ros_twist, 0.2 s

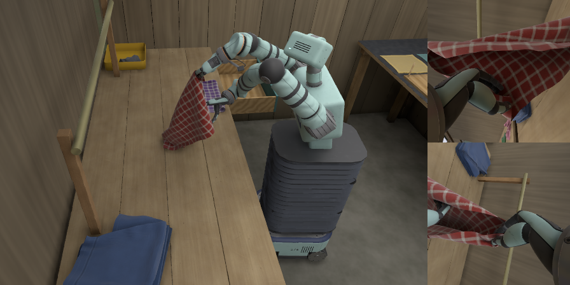R 572 86 1223, 52 -47 -71, 67 75 0, 0, tips 10 35 105, 18 39 104, 3 41 107. L 532 134 1039, 27 66 -70, -88 -13 -46, 29, tips 13 -18 104, 18 -60 105, 3 -62 105. Base. Camera 541 1262 1893, -3 -75 -66, -100 0 4

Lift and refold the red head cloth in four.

right_twist: {linear: {x: 0.000, y: 0.000, z: 0.000}, angular: {x: 0.00, y: 0.00, z: 0.00}}
right_gripper: {position: 0.000}
right_thumb: {thumb_x: 0.000, thumb_y: 0.000, thumb_z: 0.000}
right_index: {index_x: 0.000, index_y: 0.000, index_z: 0.000}
right_middle: {middle_x: 0.000, middle_y: 0.000, middle_z: 0.000}
left_twist: {linear: {x: 0.001, y: 0.008, z: -0.002}, angular: {x: 0.00, y: 0.00, z: 0.00}}
left_gripper: {position: 0.034}
left_thumb: {thumb_x: 0.000, thumb_y: 0.011, thumb_z: 0.001}
left_index: {index_x: 0.000, index_y: -0.014, index_z: 0.000}
left_middle: {middle_x: -0.001, middle_y: -0.007, middle_z: 0.000}
cmd_vel: {linear: {x: 0.000, y: 0.000}, angular: {z: 0.00}}
